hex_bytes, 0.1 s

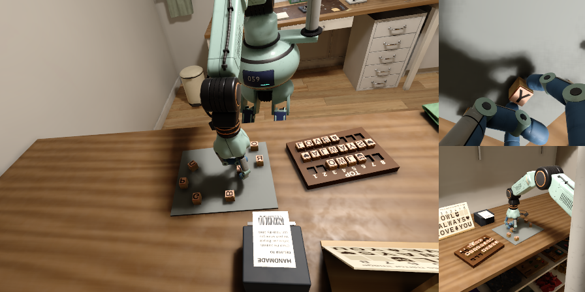R -38 503 427, 1 100 0, 100 -1 3, 38, tips 0 28 102, 25 14 147, -21 12 146. Camera 1356, -12 68 72, 98 17 0

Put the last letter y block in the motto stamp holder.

800800800800800800BB9800800800800800800800800800
